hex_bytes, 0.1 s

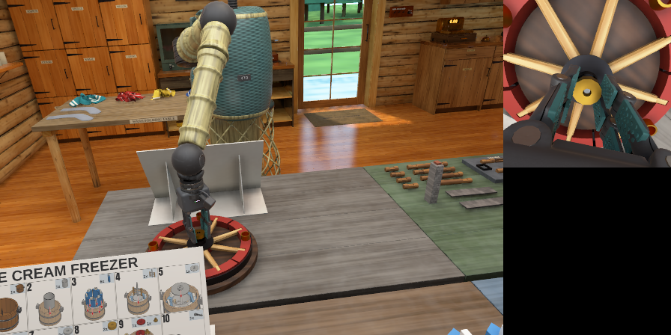R -185 606 860, 0 100 0, -88 0 -48, 31. Base. Camera 696, -2 43 90, 100 5 0

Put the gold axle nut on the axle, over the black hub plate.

7FF8017FA7F97FC959CED800800800
